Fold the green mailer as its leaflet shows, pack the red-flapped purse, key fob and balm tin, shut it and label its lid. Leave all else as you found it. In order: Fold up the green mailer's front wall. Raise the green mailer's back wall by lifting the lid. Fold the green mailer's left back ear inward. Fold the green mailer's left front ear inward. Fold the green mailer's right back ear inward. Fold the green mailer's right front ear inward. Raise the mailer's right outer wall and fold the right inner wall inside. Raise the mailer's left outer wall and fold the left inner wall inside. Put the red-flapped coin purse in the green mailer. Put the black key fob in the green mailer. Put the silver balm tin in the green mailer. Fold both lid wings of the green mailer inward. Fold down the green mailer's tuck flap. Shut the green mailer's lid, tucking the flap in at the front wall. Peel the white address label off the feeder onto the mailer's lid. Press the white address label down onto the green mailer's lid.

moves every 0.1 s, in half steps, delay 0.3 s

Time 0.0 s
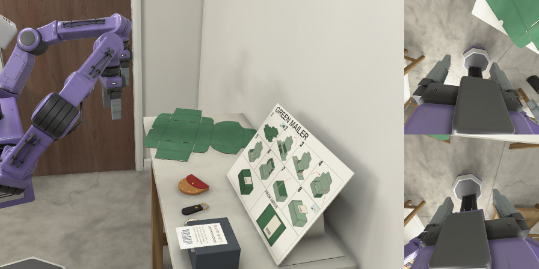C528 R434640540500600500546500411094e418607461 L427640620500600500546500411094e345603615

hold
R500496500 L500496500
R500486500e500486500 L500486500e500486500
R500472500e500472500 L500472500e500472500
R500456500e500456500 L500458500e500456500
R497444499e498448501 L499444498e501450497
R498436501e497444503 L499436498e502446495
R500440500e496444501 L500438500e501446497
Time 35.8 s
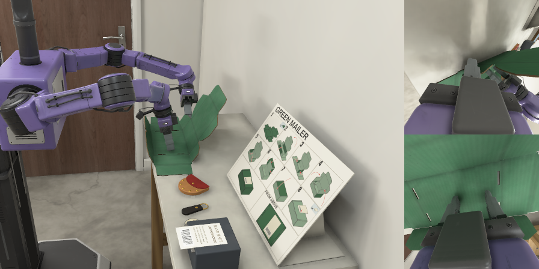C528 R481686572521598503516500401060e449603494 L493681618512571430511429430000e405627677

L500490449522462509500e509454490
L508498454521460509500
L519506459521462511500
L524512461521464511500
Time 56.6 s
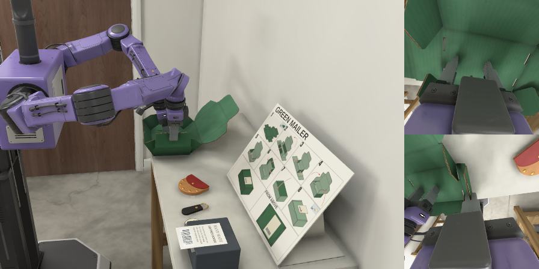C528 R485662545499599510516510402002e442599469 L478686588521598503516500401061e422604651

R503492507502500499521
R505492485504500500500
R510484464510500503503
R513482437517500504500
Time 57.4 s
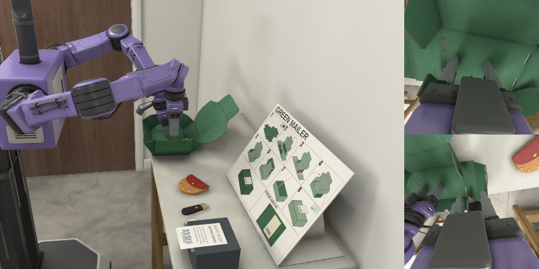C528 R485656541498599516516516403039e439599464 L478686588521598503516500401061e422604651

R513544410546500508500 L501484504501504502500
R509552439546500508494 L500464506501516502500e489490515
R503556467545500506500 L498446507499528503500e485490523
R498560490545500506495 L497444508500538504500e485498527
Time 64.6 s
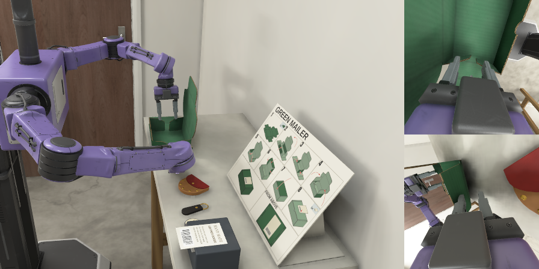C528 R485675534486553583509585448046e427626443 L476672601509598480402506484053e411620671

R509482557486528480500
R509484557483530477500
R509486557477528474495
R509492552473524474500
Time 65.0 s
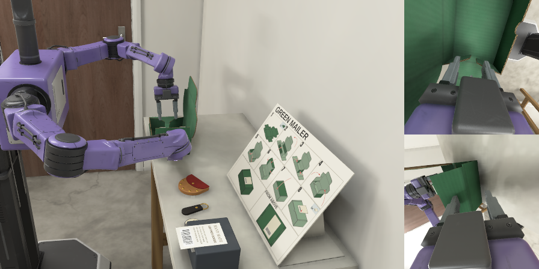C528 R485671545495555583510583446061e428624443 L476672601510598480402506484053e411620671

R509498541471520475497
R510506533469518475500
R510512526467516476500e526428552
R511518524465514475500e526432558
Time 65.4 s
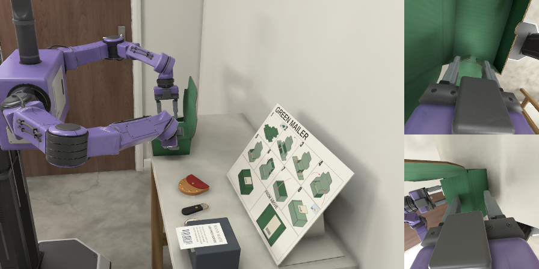C528 R486668555517565574512573433053e431614447 L476672601510598480402506483053e411620671

R512520519465514475495e526440563
R511522513462512474500e526450563
R514520508462512474500
R515522505463510475500
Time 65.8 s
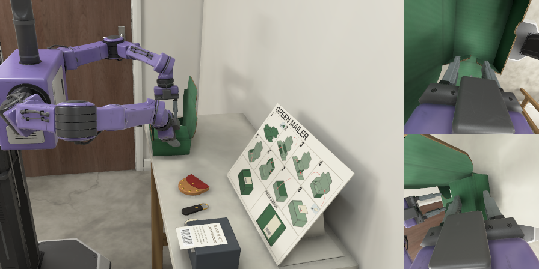C528 R487670559534573559515557419048e435602457 L476672601510598480402506483053e411620671

R514522503463508475495
R513520501463506475500
R513520501464506473494
R515522499464504473500
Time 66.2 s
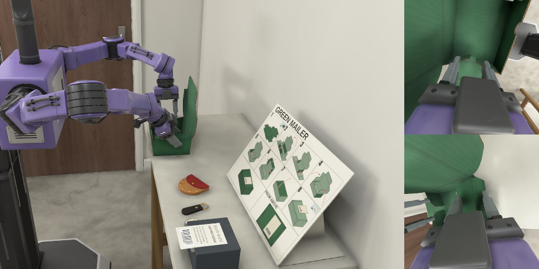C528 R489673560549578539517535408044e439595468 L476672601510598480402506483053e411619671

R514524497466504472495
R513524489464502477500
R510524481464500484500
R507522485469500490500e508498544
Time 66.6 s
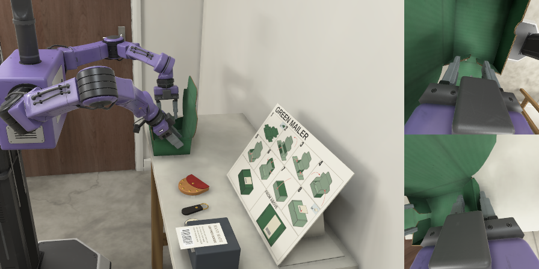C528 R491677560563575521518512402033e442592480 L476672601510598480402506483053e411619671

R504520488475500497500
R503518492485502499500
R504512494492502501497
R503510497496502501495
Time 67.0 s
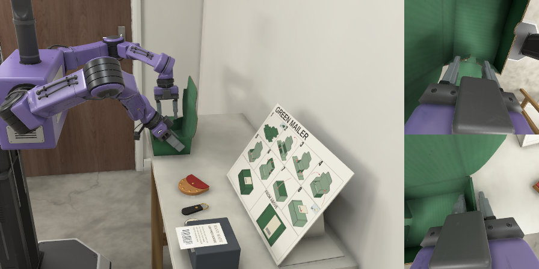C528 R492680558571571506518491402033e443591489 L476672601510598480402506483053e411620671

hold
R503508497498500501494
hold
R505508496500500500494
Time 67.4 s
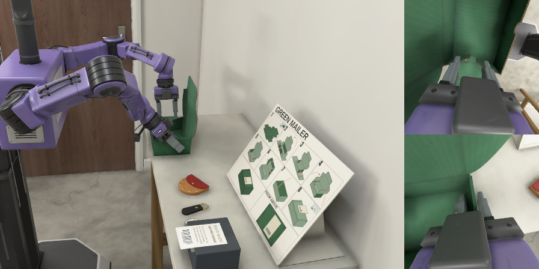C528 R492681558571571503518486403028e444591491 L476672601510598480402506483053e411620671

hold
R503508497500502500494
R503508497497502499500
R504508499
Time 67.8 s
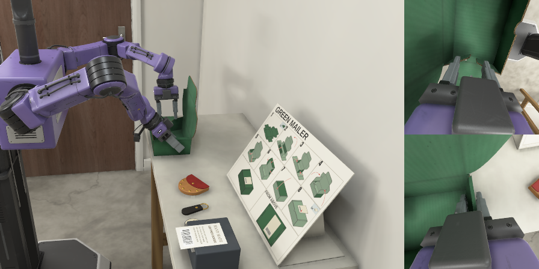C528 R492681558570571504519487403022e443591490 L476672601510598480402506483053e411620671

R504508499497502497494
hold
hold
hold
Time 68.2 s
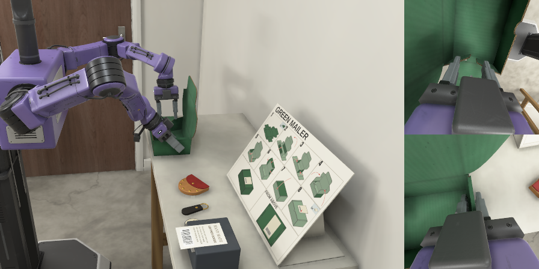C528 R492681557570571504519488403019e443591489 L476672601510598480402506483053e411620671

R504506500495502498494
hold
hold
hold
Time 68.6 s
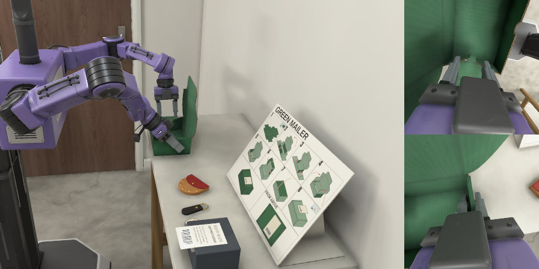C528 R492681557570572505519488403018e443591489 L476672601510598480402506483053e411620671

R503506501497504499494
hold
R503506503495504498504
hold
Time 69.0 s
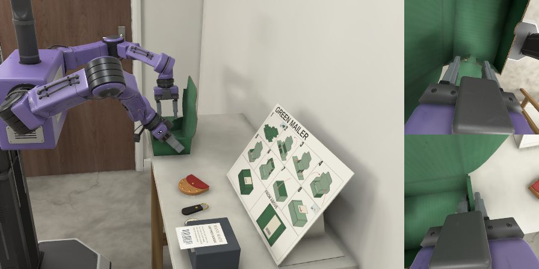C528 R492681557570572505519488403016e443591489 L476672601510598481402506483053e411620671

hold
hold
R503506503495504498510
R503506503495504498509
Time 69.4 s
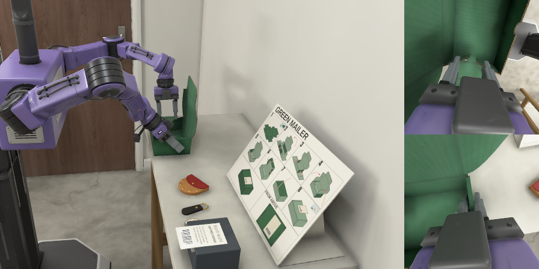C528 R492681557570572505519488403016e443591489 L476672601510598481402506484053e411620671

hold
R503504501
hold
hold
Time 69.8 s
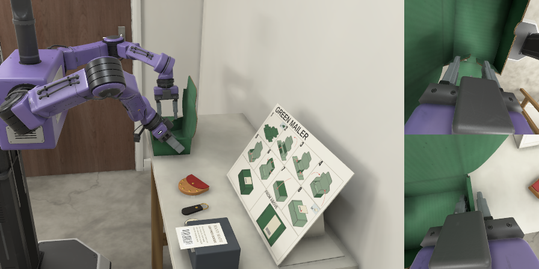C528 R492681557570572504519487403025e443591490 L476672601510598480402506483053e411620671

R503504501
hold
R503504501500500500493
hold
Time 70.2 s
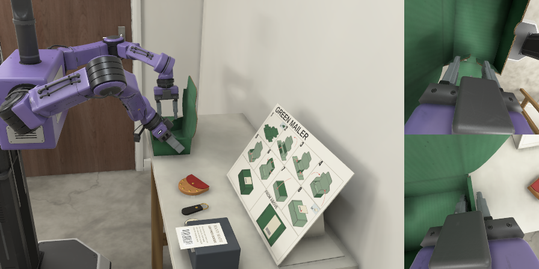C528 R492681557570571502518486403025e443590490 L476672601509598480402506483053e411620671

R503504501502500499493
hold
R503504503499502498493
R503504503497502499500
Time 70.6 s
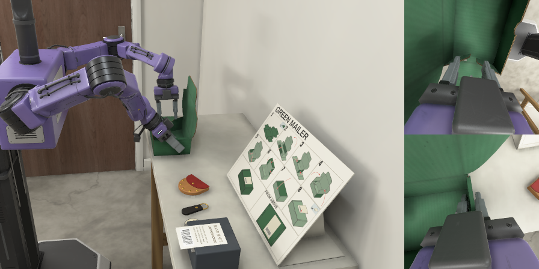C528 R492681557570571503518486403017e443590490 L476672601509598480402506483053e411620671

R503504501497502499494
hold
R503504501495504498500
hold
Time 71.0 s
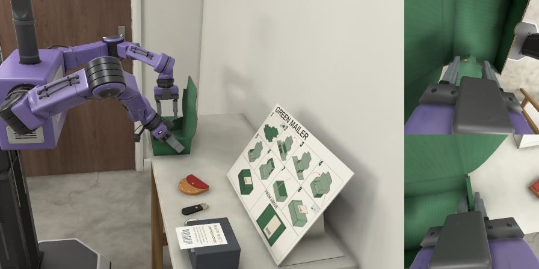C528 R492681557570572505519488403015e443591489 L476672601509598481402506483053e411620671

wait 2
R503512501495504498508
R503520501
R503524501
R503526503496504500508
R503528501
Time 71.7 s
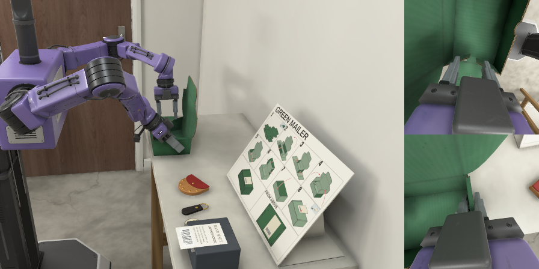C528 R492681557570571505519488403016e443591489 L476672601510598481402506483053e411620671

R503526503496502500510
R503528503496502500504
R503526503499502496497
hold
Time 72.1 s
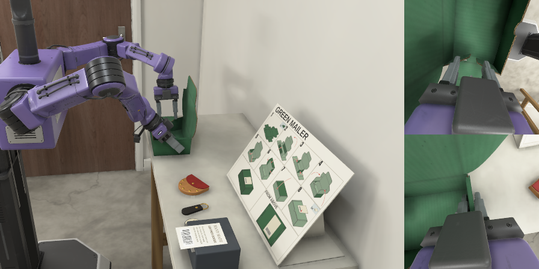C528 R492682557569572504519487403027e444591490 L476672601510598481402506483053e411620671

R504524499499504496497
hold
R506522500
R506522500498504494500
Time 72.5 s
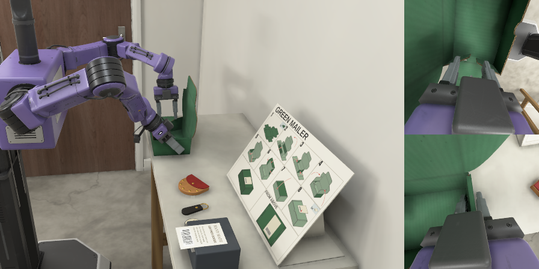C528 R492682557569573504520487403021e444591490 L476672601510598480402506483053e411620671

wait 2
R507516502498502494494 L492512514498498507500
R508512503 L488506526498496511500
R508510503 L486494535498496511500
L487482539500496511500
L491478538501486508500
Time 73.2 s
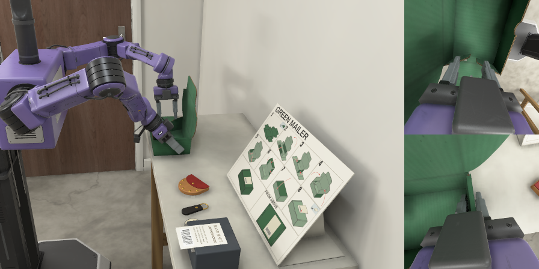C528 R492682557568573505520488403019e444591490 L475671602509598480402505482053e410619672

R506512500498502494497 L494478534501474508500
L493490533501462508500e480492516
L493496533499458509497
L495502532499456509500
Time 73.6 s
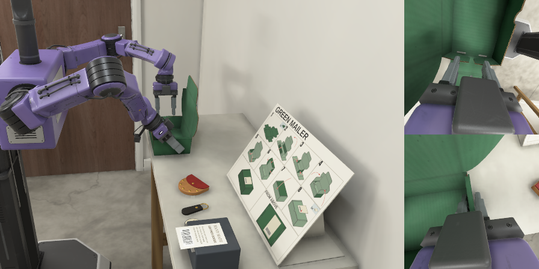C528 R492682558568573505520487403017e444591490 L473668608504598480403500477054e407617674

L495504532500456511500
L495504532502454510500
L495504532502454510500
L494506530501454508500
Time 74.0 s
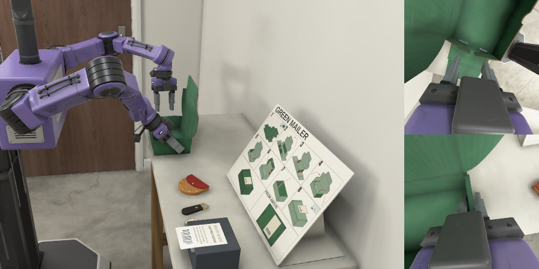C528 R492682558568573505520487403017e444591490 L471667614505598481412495453051e403616677

L496506529501456508500e485496510
L496510529501456508500e486502509
L498512529501456508497
L500518528501454508500
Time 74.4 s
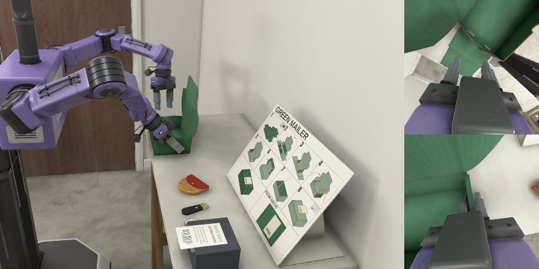C528 R492682558568573505520487403017e444591490 L470668619504598483429491430051e400614679

L499522526503454507500
L499524526503454507500
L501524525503456507500
L501524525503456507500
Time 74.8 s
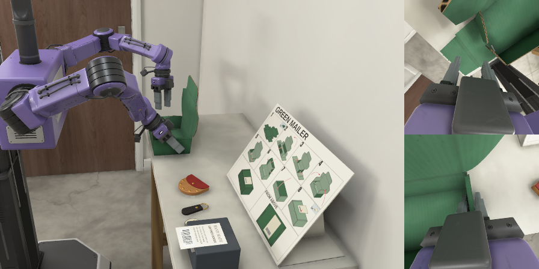C528 R492682558568573505520487403017e444591490 L469670624504599484451488414051e398614681

L501526525503456507500e495504504
L501526525503454507500e495506504
L501526525503454507497e495506504
L500524523505456507500
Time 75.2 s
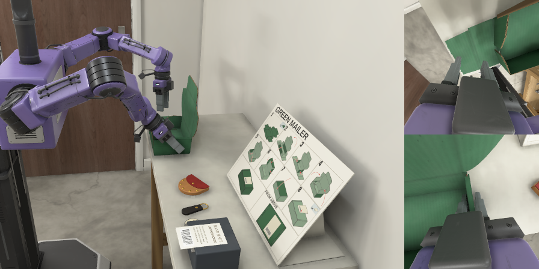C528 R492682558568573505520487403017e444591490 L468674628504599487477488403048e397613681

L500522523505460507500
L501518519502466506500
L501518515501474504500
L502524506
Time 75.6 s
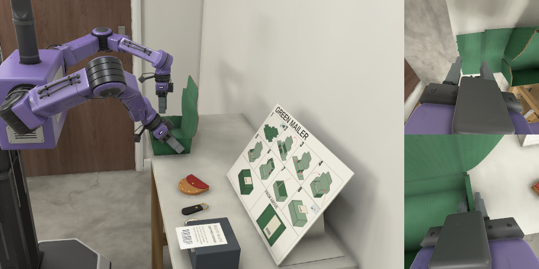C528 R492682558568573505520487403017e444591490 L468678633503599490504490401045e396614682

L504534499
L505538496
L503532497
L503520492
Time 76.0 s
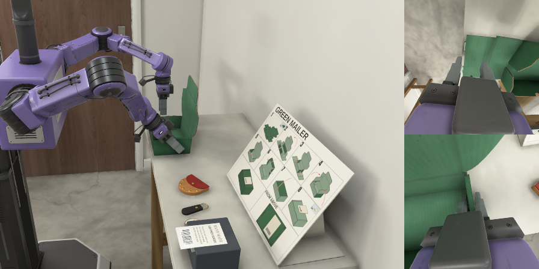C528 R492682558568573505520487403017e444591490 L468681635502600491519491402045e396614682

L504510488
L506504483
L506502483
L506496483e511504494
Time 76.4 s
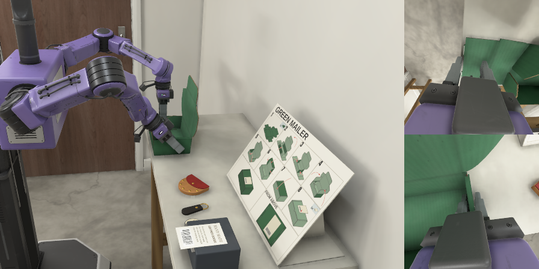C528 R492682558568573505520487403017e444591490 L468686634502600492519491402045e397615681

L506490483498500501500
L506482481498500501500
L505476479500502500500
L505468474501502502500
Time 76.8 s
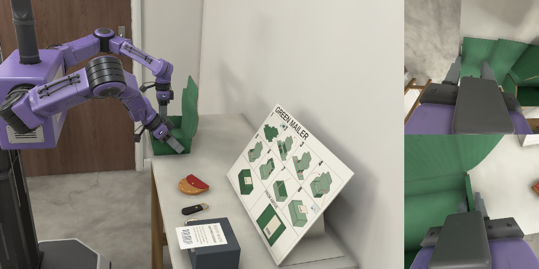C528 R492682558568573504520487403018e444591489 L468686633502600493520493402046e398615681

L506464470501502502500
L507464463
L508466459
L508470454
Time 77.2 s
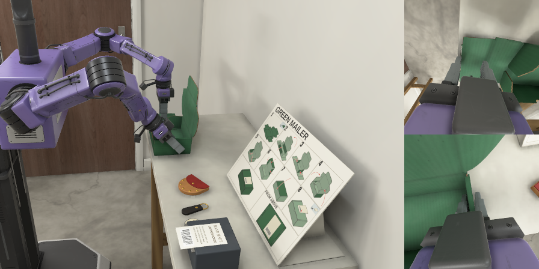C528 R492682558569573504520487403018e444591489 L469681632501600496520496402047e400612679

L508478452491502499500
L507486461485502499500e504506499
L505494479480502497500e490518512
L496502517469500497500e455536540
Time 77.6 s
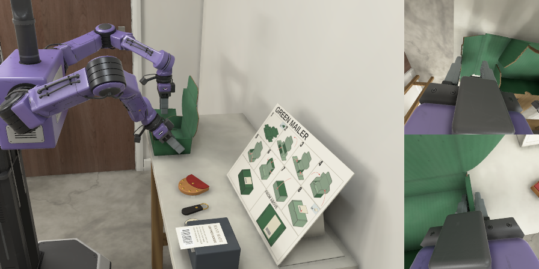C528 R492682558569573504520487403018e444591490 L470674626501600497520497402046e402608676

L489506551461500493500
L487516569454500492500
L489522566454500492500
L495532543454500492500
